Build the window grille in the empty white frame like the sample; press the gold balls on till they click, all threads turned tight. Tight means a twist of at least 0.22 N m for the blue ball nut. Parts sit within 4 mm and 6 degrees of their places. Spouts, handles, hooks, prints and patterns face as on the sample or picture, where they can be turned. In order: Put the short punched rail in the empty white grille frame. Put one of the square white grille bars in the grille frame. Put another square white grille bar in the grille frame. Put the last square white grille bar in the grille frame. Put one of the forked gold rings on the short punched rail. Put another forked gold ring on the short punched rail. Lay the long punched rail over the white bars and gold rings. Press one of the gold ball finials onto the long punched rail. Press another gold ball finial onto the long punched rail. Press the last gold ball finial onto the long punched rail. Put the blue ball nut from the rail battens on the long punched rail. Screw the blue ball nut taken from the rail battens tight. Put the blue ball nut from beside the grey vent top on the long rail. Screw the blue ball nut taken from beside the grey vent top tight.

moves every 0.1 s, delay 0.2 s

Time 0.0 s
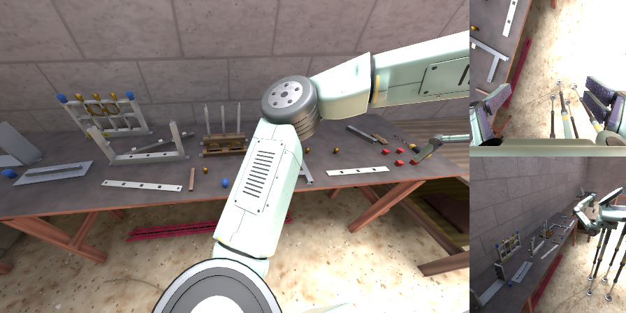C543 R605559296503599511552508415120e527536321 E486543

hold
B503497496
B509489485
B516479471
B521472462
B522471461
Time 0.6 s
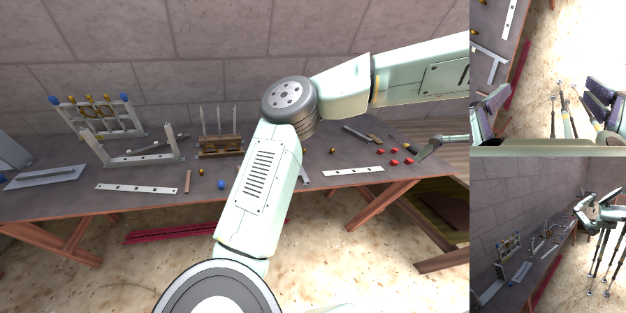C543 R605559296503599512552508415120e528536321 E486543

B519476467
B512485479
hold
hold
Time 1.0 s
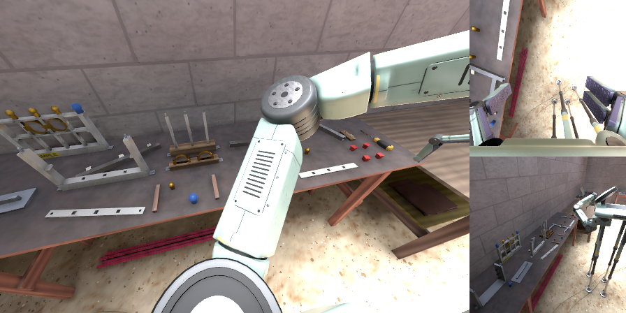C544 R605559296503599511552508415120e527536320 E486543

hold
hold
hold
hold
